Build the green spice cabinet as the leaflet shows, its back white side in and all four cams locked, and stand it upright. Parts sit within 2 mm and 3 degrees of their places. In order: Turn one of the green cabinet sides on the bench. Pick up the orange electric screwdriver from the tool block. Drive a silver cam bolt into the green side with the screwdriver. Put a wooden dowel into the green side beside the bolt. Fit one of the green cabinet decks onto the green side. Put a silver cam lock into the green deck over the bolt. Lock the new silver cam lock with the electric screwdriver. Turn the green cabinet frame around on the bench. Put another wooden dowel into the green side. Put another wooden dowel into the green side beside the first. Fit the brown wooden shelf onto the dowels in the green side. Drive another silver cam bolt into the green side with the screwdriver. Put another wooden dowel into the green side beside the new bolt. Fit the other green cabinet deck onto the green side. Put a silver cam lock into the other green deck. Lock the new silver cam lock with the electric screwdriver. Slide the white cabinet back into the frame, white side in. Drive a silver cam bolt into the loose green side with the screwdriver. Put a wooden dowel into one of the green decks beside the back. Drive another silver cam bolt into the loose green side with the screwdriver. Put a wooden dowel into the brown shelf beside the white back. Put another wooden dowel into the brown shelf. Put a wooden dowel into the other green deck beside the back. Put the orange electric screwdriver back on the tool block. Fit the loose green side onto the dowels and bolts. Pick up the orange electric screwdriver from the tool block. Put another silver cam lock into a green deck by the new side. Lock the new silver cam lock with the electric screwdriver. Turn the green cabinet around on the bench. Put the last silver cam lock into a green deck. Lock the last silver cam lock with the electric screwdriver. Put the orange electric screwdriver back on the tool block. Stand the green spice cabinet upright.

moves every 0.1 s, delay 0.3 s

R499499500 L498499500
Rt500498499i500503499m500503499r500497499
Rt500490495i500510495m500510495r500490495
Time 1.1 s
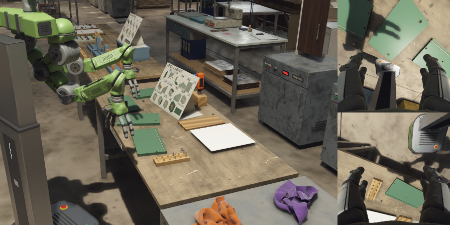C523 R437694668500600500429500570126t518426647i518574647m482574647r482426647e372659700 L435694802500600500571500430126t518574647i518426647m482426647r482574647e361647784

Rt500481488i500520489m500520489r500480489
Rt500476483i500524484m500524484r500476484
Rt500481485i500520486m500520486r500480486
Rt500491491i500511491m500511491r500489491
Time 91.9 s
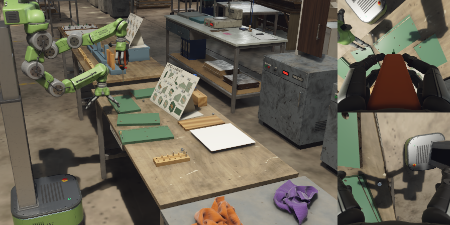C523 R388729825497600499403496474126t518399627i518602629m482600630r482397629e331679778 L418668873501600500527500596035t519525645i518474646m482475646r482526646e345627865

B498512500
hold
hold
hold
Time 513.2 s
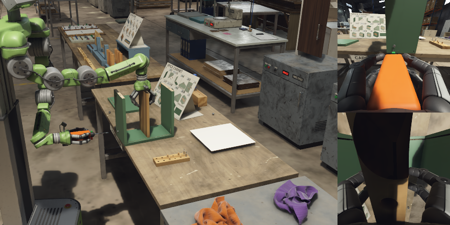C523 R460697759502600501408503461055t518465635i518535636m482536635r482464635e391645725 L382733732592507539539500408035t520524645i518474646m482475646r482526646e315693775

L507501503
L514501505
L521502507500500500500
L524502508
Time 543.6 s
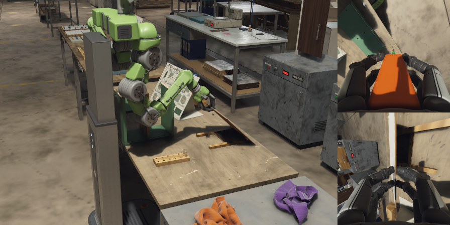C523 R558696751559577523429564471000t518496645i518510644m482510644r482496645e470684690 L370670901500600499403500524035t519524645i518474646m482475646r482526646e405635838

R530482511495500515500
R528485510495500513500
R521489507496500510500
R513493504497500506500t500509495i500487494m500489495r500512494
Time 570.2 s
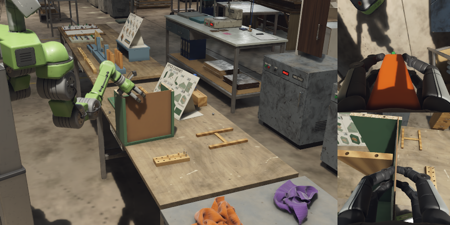C523 R459679735563572529547494412000t519498643i518511644m482507645r482495645e405657645 L234670757500600499400500494035t519524645i518474646m482475646r482526646e287635707

R500501498
R500501498500500501500t500516491i500474485m500467478r500532478
Rt500505497i500490496m500488494r500512494
Rt500499500i500501500m500500501r500500501
Rt500499500i500501500m500501500r500499500
Rt500499500i500501500m500501500r500499500
Rt500498500i500502500m500501499r500499499
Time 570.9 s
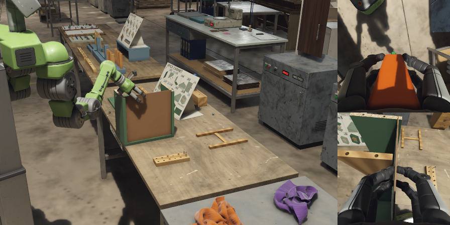C523 R459679735562573529547494412000t519497644i518511645m482507645r482494646e406657645 L234670757500600499400500494035t519524645i518474646m482475646r482526646e287635707

Rt500493500i500506500m500505499r500493499
Rt500488501i500509501m500509500r500489500
Rt500490502i500507501m500508501
Rt500494502i500503501r500495501
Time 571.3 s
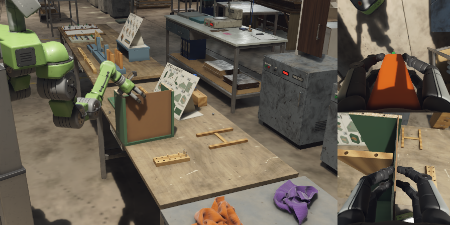C523 R459680735562573528547494412003t519495644i518514645m482510645r482492646e406657645 L234670757500600499400500494035t519524645i518474646m482475646r482526646e287635707

R500498498t500497501i500499501
R500494498i500497501
R499487497
R497479497
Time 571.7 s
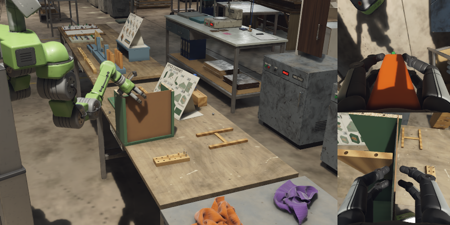C523 R459680735562573528547494412022t519483646i518521646m482518646r482482646e406658645 L234670757500600499400500494035t519524645i518474646m482475646r482526646e287635707

R496473496
R495467496
R495465496
R496469496
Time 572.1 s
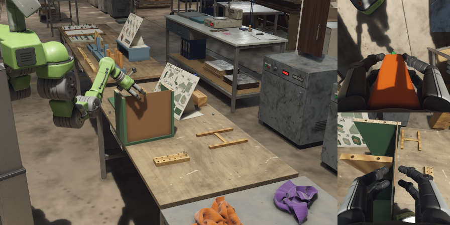C523 R458673735562573529547494412020t519482646i518518647m482518646r482482647e405656646 L234670757500600499400500494035t519524645i518474646m482475646r482526646e287635707

R497476497
R498486498
hold
R500499498
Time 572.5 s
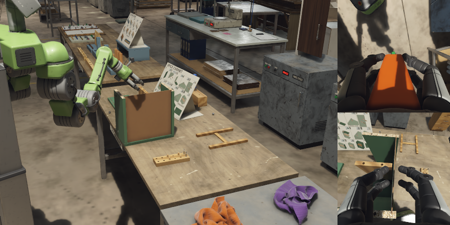C523 R456659734562573529547494412020t519482646i518518647m482518646r482482647e405649648 L234670757500600499400500494035t519524645i518474646m482475646r482526646e287635707

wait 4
R500499499
hold
hold
hold
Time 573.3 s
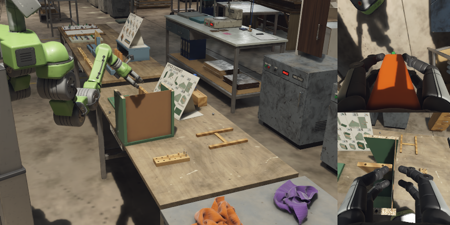C523 R456657734562573528547494412020t519482646i518518647m482518646r482482647e405647648 L234670757500600499400500494035t519524645i518474646m482475646r482526646e287635707

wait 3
R505496495501501500500
R512492491502502501500
R523487484505503503500
R533482478507504504500
R539479474508506504500
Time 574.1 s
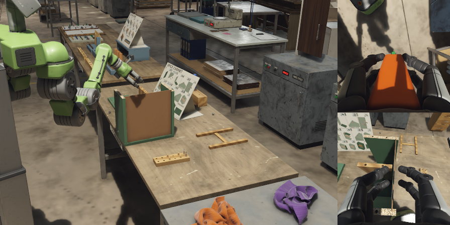C523 R456657734563573528547494412020t519482646i518518647m482518646r482482647e405647648 L234670757500600499400500494035t519524645i518474646m482475646r482526646e287635707

R542477472509507505500
R542476471509506505500
R542476472509506504500
R542476472510507504500
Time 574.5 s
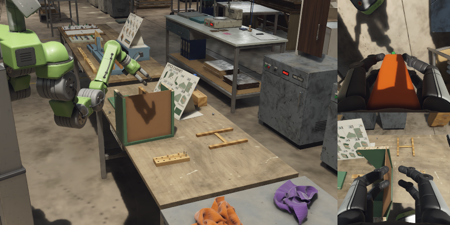C523 R469650726561573531541505409020t519482646i518518647m482518646r482482647e412647645 L234670757500600499400500494035t519524645i518474646m482475646r482526646e287635707

R543476472510507505500
R542476472509506505500
R542476472509506504500
R543477471509506505500
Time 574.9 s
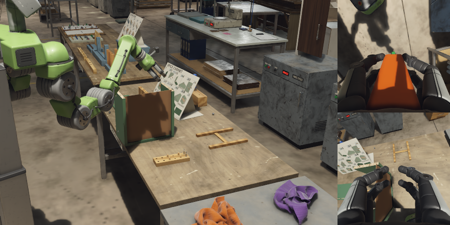C523 R488639714559572536531521407020t519482646i518518647m482518646r482482647e423644640 L234670757500600499400500494035t519524645i518474646m482475646r482526646e287635707

R542477472509506505500
R539477473509506504500
R534480476508506503500
R524485482506504502500
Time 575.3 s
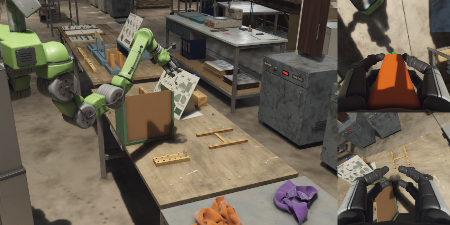C523 R507629702557572541520536409020t519482646i518518647m482518646r482482647e436639635 L234670757500600499400500494035t519524645i518474646m482475646r482526646e287635707

R515491489503502501500
R507495494
R501499497501501500500
hold
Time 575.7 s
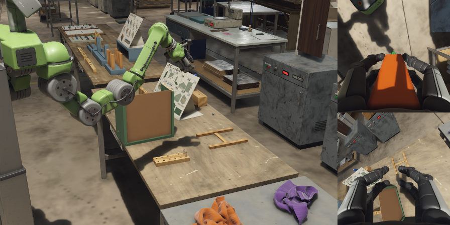C523 R522621693556570544511547412020t519482646i518518647m482518646r482482647e446633631 L235670757500600499400500494035t519524645i518474646m482475646r482526646e286635707

hold
R500499498
B506502494
B516505484
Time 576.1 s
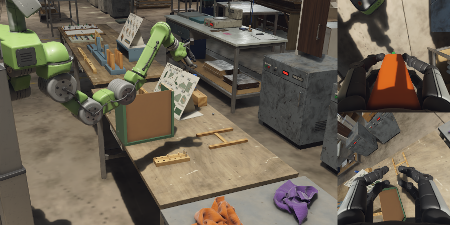C523 R523620692556569545509548413020t519482646i518518647m482518646r482482647e447632630 L234670757500600499400500494035t519524645i518474646m482475646r482526646e286635707

B528509473
B537511465
B545513458
B550514453
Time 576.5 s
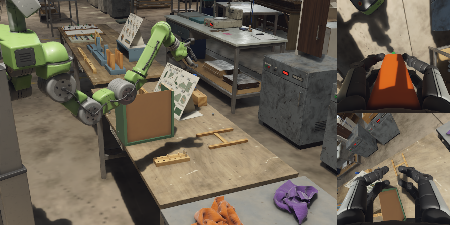C523 R525619689558569544508549413020t519482646i518518647m482518646r482482647e449632631 L238670761500600500400500496035t519524645i518474646m482475646r482526646e290635711

L502497498 B552515451
B549514452
B545513456
B539511462
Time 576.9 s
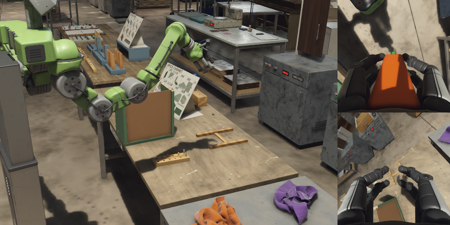C523 R546620684562569536497548412020t519482646i518518647m482518646r482482647e462632634 L270671791500600499400500508035t519524645i518474646m482475646r482526646e315635733

B530509471
B519506481
B508503492
hold
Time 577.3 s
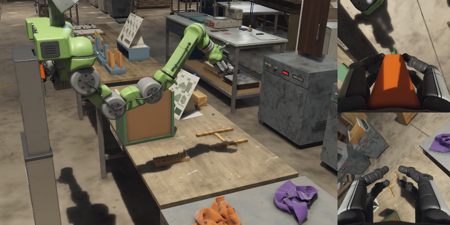C523 R568620673566570527485548414020t519482646i518518647m482518646r482482647e477632634 L308670816499600499402500522035t519524645i518474646m482475646r482526646e344635753

hold
hold
hold
hold
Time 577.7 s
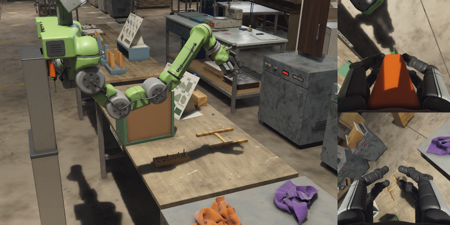C523 R572620670567570525482548414020t519482646i518518647m482518646r482482647e480632635 L318670822499600499403500525035t519524645i518474646m482475646r482526646e351635758

hold
hold
hold
hold
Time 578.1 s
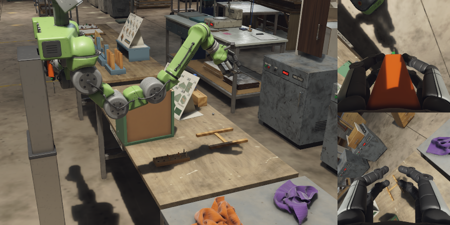C523 R571620670568569525482548414020t519482646i518518647m482518646r482482647e480632635 L317670821500600499403500525035t519524645i518474646m482475646r482526646e351635758

hold
hold
hold
hold
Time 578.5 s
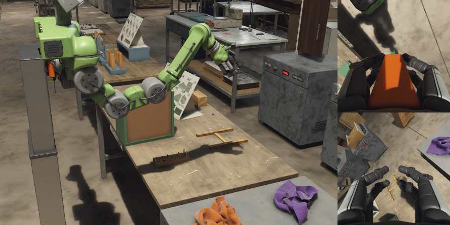C523 R572620670568569525482548414020t519482646i518518647m482518646r482482647e480632635 L317670821500600499403500525035t519524645i518474646m482475646r482526646e351635758

hold
L509498501501501501500
L520497505501502502500
L537496511501504503500
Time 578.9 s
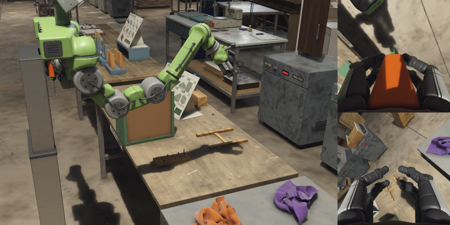C523 R572620670567569525482548414020t519482646i518518647m482518646r482482647e480632635 L317670821500600499403500525035t519524645i518474646m482475646r482526646e351635758

L553496517502505504500
L561496519503506505500
L561496520503506506500
L559496519503506505500
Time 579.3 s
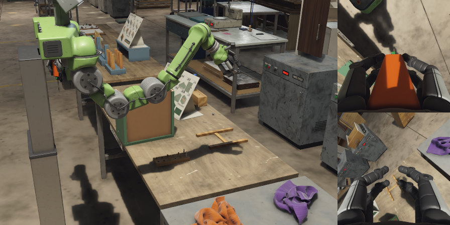C523 R571620670568569525482548414020t519482646i518518647m482518646r482482647e480632635 L326670824497600501404497528035t519524645i518474646m482475646r482526646e357637758

L559496519503506505500
L559495518503506505500
L560495515503506504500
L562495510504506504500
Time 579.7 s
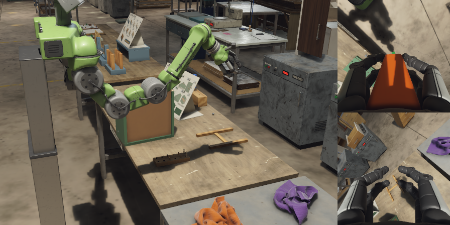C523 R572620670567570525482548414020t519482646i518518647m482518646r482482647e480632635 L353669834488599505408487536035t519524645i518474646m482475646r482526646e371640761

L563495503505506503500
L562494496505506502500
L561493490506507501500
L561492487507507501500
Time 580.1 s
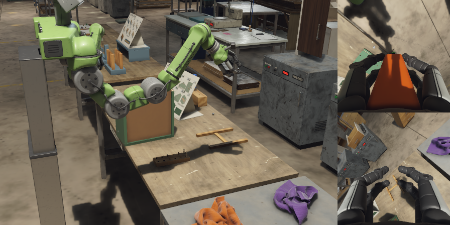C523 R572620670568569525482548414020t519482646i518518647m482518646r482482647e480632635 L380668841481598511413478544035t519524645i518474646m482475646r482526646e386641765

L561494485506506501500
L561494486506506501500
L561494487506506501500
L562494486506506501500
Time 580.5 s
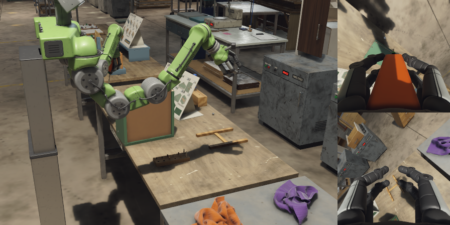C523 R572620670567569525482548414020t519482646i518518647m482518646r482482647e480632635 L408666839480595522418471550035t519524645i518474646m482475646r482526646e400644761

L561493484506506501500
R499499498 L559493480506506500500
L556492474506506499500
L553492467506507498500
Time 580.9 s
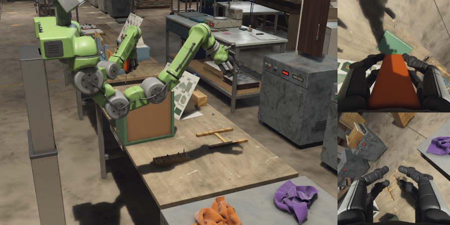C523 R572620670567569525482548414020t519482646i518518647m482518646r482482647e480632635 L435664834480592532424464554035t519524645i518473646m482475646r482526646e414646756

L549492461506507497500
L547492458506506496500
L546492457505506496500
L546492456505507496500
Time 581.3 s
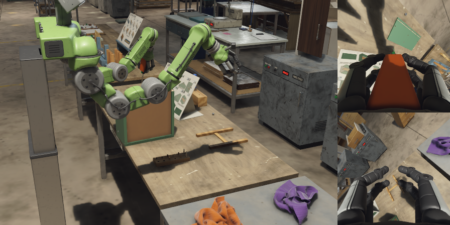C523 R572620670567569525482548414020t519482646i518518647m482518646r482482647e480632635 L461662823484589542429459558035t519524645i518473646m482475646r482525646e426647749

L546492456506507496500
L545493457506506496500
L545493456505506496500
L543495455503506496500
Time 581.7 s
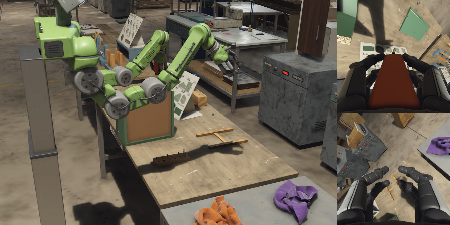C523 R572620670567569525482548414020t519482646i518518647m482518646r482482647e480632635 L483659805493586551433458561035t519524645i518473646m482475646r482525646e434649738

L540499453502506496500
L534507451498505496500
L528514449494504496500
L522520448491502496500
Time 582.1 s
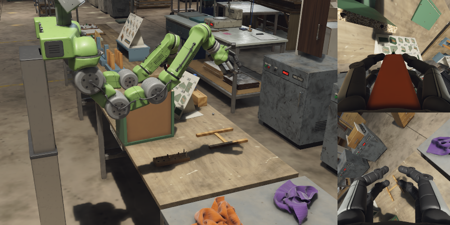C523 R572620670567569525482548414020t519482646i518518647m482518646r482482647e480632635 L503657786502581558436457563035t519524645i518473646m482475646r482525646e442650727

L516524448488501497500
L512526447487501498500
L509524447487501499500
L506523446487500500500
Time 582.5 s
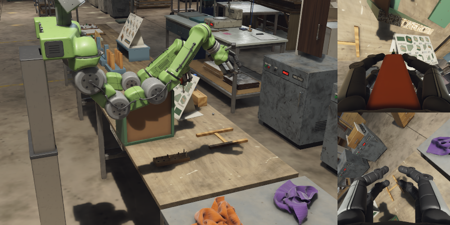C523 R572620670567569525482548414020t519482646i518518647m482518646r482482647e480632635 L517663764510585552437465569035t519524645i518473646m482475646r482525646e447651717

L503523444487500500500
L500523443487500501500
L498521443487499502500
L495521442487498503500
